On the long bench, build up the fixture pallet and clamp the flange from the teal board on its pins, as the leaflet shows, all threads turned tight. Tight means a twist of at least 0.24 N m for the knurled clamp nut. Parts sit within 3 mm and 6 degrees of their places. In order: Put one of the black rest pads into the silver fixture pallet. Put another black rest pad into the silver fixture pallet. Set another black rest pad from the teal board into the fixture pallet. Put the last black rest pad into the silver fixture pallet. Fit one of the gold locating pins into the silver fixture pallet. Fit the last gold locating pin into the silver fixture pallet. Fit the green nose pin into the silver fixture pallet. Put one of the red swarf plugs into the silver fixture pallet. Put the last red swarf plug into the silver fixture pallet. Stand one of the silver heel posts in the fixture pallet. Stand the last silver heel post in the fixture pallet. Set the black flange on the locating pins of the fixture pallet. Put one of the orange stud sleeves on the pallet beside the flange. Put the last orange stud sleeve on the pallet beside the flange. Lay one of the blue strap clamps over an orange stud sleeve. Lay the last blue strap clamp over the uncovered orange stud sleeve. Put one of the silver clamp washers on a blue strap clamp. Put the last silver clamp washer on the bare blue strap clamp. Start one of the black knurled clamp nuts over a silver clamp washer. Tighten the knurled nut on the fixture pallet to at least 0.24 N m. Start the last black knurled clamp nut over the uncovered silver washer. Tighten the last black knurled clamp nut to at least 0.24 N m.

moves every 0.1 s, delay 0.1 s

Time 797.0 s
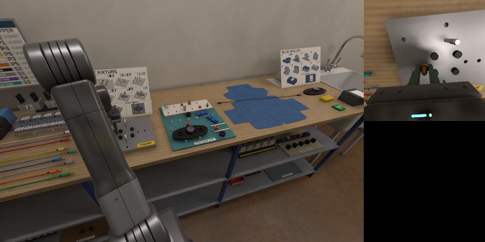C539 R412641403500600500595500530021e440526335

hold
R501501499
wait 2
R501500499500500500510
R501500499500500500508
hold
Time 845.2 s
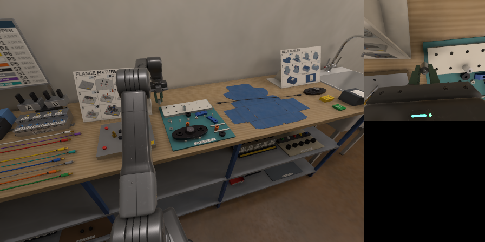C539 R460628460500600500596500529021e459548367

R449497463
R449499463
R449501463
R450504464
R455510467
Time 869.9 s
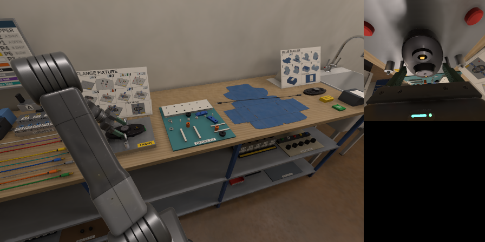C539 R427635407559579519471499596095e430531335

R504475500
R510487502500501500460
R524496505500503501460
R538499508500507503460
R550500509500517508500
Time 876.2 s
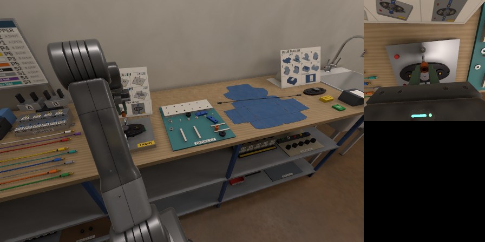C539 R422623422500600500596500529020e447527340

R500503499
R501500499
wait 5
R501499499
hold
R501500500
hold
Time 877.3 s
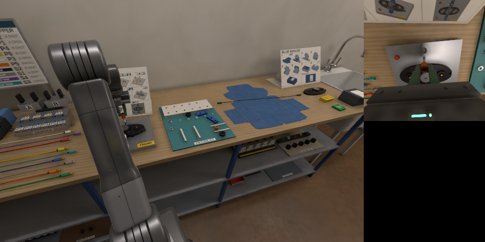C539 R422624422500600500596500529020e446528341

R501499499
R501499499
R501503499
R500509499
R500514499
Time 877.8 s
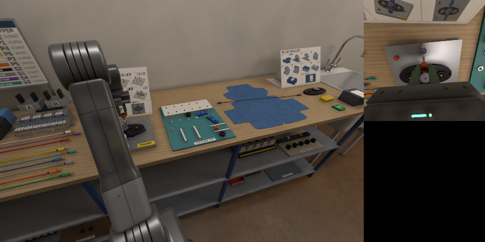C539 R422626422500600500596500529020e446528342

R500517499
R501522498
R500525499
R500523499
R500518499
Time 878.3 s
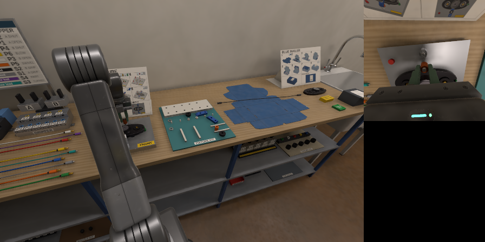C539 R422636422500600500596500529020e444531345

R501510499
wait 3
R500500499500500500510
R500500499500500500508
hold
hold
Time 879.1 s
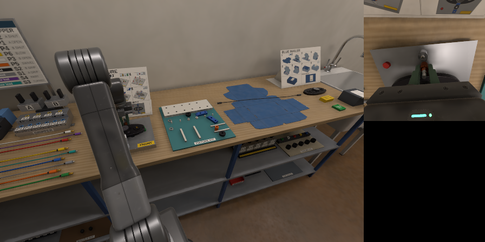C539 R422641422500600500596500529020e443533347

hold
hold
hold
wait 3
R501489499
R501477499
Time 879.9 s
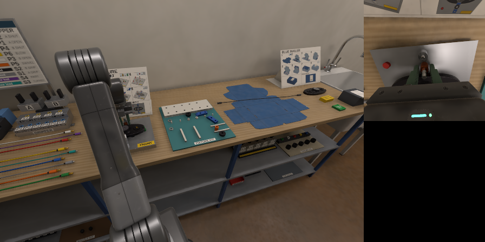C539 R422641422500600500596500529028e443533346

R501466499
R505463499500500500506
R519469499
R536479499
R551490498
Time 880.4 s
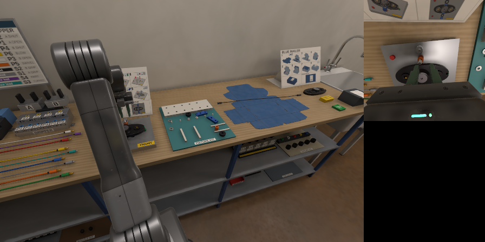C539 R430624422500600500596500529034e450526340

R560496498
R564499498
R564499498
R564500498
R564499498
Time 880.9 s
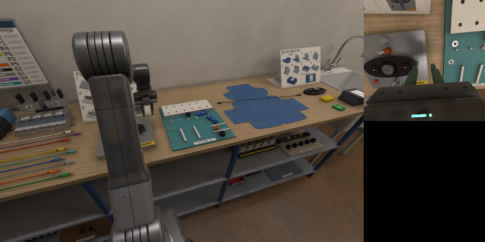C539 R460623422499600500596501529034e462522339

R564499497
R563499497
R563499498
R564499498
R564500498
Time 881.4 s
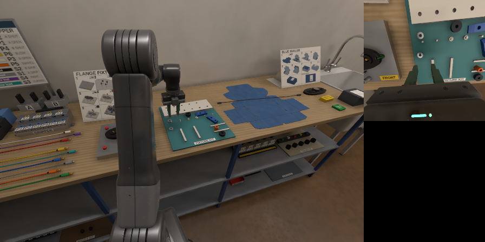C539 R494623422499600500596501530034e476522340

R563499497
R563499497
R563501497
R562505498
R561509498
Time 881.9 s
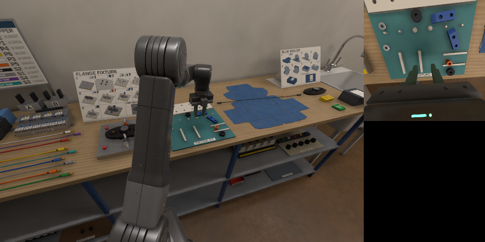C539 R528624421499600500596501530034e491525344

R554518497
R544526497
R526527498
R510522499
R501513499
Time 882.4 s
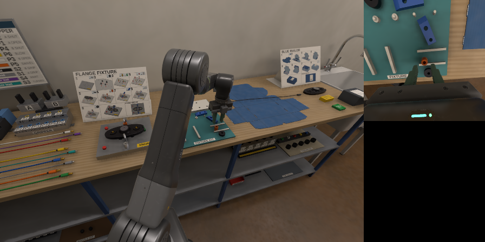C539 R550636421499600500596501530034e505535352

hold
R499500499
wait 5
R499499498
hold
R499499499
R499499499
